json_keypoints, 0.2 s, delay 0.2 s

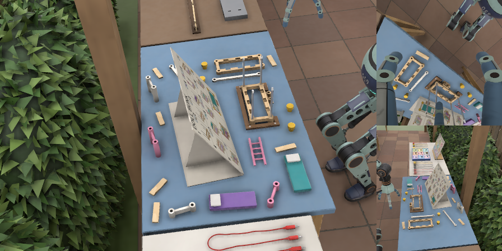R 319 -133 249, 0 0 -100, 0 100 0, 142, tips 0 -82 147, 71 41 147, -71 41 147. Base. Camera 1020 1176 1164, -12 -69 -71, -96 26 -10
{"arm": {"points": [318.8, -133.4, 368.8, 318.8, -214.4, 248.8, 318.8, -52.3, 248.8], "thumb": [0.0, -81.8, 146.7], "index": [70.7, 40.7, 146.8], "middle": [-70.7, 40.7, 146.8]}, "base": [0.0, 0.0, 0.000]}

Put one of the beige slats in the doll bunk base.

{"arm": {"points": [320.5, -127.2, 372.8, 320.5, -203.7, 252.8, 320.5, -50.8, 252.8], "thumb": [0.0, -69.8, 146.7], "index": [60.7, 34.7, 146.8], "middle": [-60.7, 34.7, 146.8]}}
